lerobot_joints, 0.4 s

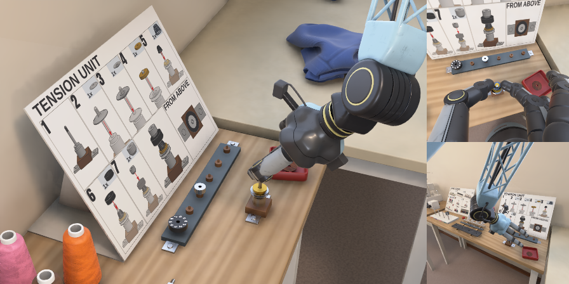R joints 47 45 52 143 48 -56 48, 609 -79 104, 58 -27 -76, -43 -90 0, 12, tips 0 -20 176, 30 105 171, 0 15 178, -30 106 171. Torso joints 480. Camera 532 808 778, 15 -80 -58, -98 -20 2
{"j1.pos": 46.7, "j2.pos": 45.1, "j3.pos": 51.8, "j4.pos": 142.8, "j5.pos": 47.9, "j6.pos": -55.6, "j7.pos": 48.2, "grip.pos": 8, "thumb_x.pos": 0.0, "thumb_y.pos": -19.8, "thumb_z.pos": 175.5, "index_x.pos": 30.3, "index_y.pos": 104.8, "index_z.pos": 170.8, "middle_x.pos": 0.0, "middle_y.pos": 15.3, "middle_z.pos": 177.5, "ring_x.pos": -30.3, "ring_y.pos": 105.6, "ring_z.pos": 170.6, "t1.pos": 480.0}

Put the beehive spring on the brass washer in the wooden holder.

{"j1.pos": 45.9, "j2.pos": 47.1, "j3.pos": 50.6, "j4.pos": 142.5, "j5.pos": 46.2, "j6.pos": -56.9, "j7.pos": 48.9, "grip.pos": 0, "thumb_x.pos": 0.0, "thumb_y.pos": -17.2, "thumb_z.pos": 174.8, "index_x.pos": 30.3, "index_y.pos": 105.0, "index_z.pos": 170.6, "middle_x.pos": 0.0, "middle_y.pos": 10.6, "middle_z.pos": 175.7, "ring_x.pos": -30.3, "ring_y.pos": 105.7, "ring_z.pos": 170.5, "t1.pos": 480.0}
